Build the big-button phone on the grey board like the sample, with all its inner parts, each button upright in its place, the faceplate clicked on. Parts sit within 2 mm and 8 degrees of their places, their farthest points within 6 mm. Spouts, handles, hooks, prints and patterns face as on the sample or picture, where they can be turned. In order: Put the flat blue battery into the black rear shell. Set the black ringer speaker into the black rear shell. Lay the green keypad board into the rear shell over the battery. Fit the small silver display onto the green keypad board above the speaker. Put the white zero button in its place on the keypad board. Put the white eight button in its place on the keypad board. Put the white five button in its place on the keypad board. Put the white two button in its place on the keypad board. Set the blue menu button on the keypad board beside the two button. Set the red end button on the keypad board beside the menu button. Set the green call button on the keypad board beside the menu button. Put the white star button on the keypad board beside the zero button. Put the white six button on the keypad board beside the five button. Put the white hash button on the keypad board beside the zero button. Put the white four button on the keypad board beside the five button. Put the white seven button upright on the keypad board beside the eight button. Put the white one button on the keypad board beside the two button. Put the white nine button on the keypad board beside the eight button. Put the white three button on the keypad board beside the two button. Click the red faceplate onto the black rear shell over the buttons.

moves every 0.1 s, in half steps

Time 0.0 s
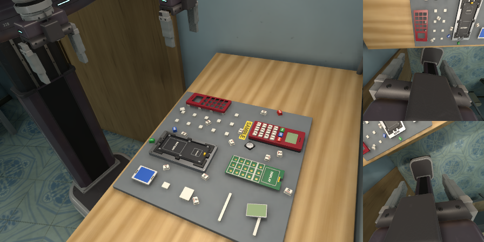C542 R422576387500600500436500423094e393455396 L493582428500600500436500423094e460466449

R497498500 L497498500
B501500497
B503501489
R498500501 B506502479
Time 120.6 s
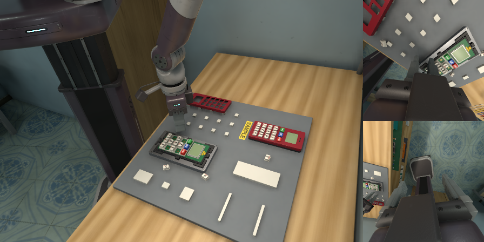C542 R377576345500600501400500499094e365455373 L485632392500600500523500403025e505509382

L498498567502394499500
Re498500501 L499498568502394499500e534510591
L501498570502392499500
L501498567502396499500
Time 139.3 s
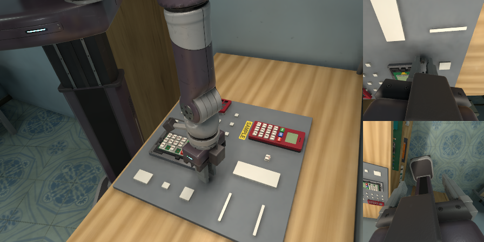C542 R377576345500600500400500499094e365455373 L502638348500600500433500426019e493512357

L498508501
hold
hold
L498498501500500500489
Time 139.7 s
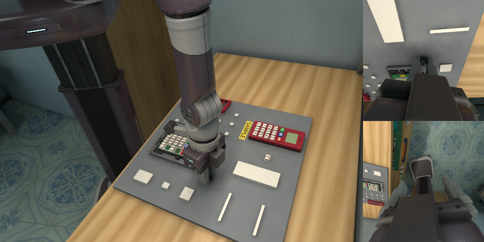C542 R377576345500600500400500499094e365455373 L502639348500600500433500426019e493513357

hold
hold
hold
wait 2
L498484501
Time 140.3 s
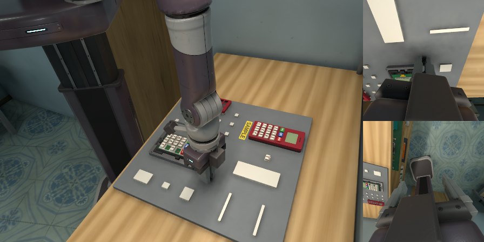C542 R377576345500600500400500499094e365456373 L502639348500600500433500426010e493513357

L497470503
L494458508500490500500
L487458513500478500500
L473472527500450500500
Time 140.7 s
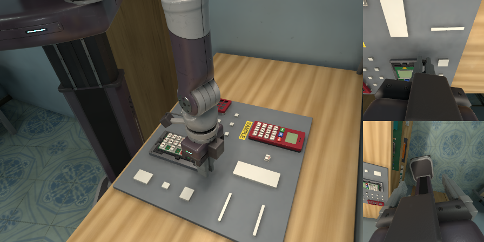C542 R377576344500600501400500499094e365455373 L501632349500600500439500421010e492506358

L461488540500422500500
Re498500501 L453496550500404500500e489494506
L448498553500396500500
L445498556500390500500
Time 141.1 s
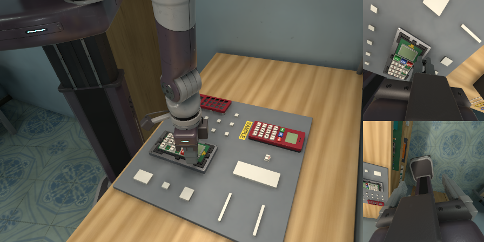C542 R377576344500600500400500499094e365456373 L492631358500600500499500400010e490504360

L446498557500390500500
L448498553500394500500
L453500550500402500500
L461500540500418500500
